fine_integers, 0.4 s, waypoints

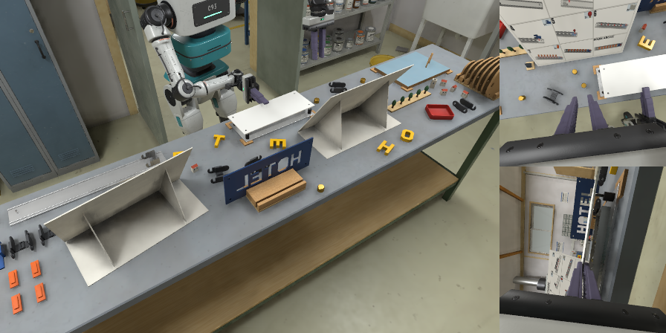R 512 -25 52, 98 -22 2, 2 1 -100, 4. L 583 220 217, 20 -5 -98, -22 -98 0, 24. Base. Camera 1386 -936 940, -51 48 -71, 69 73 -1
51188,-2515,5227,-10784,13572,-13696,385,58347,22037,21678,30819,-3389,3255,2443,0,0,0

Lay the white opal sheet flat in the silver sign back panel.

51188,-2347,5169,-10629,13586,-13670,9,58339,22056,21671,30820,-3386,3254,2443,10,-1,1
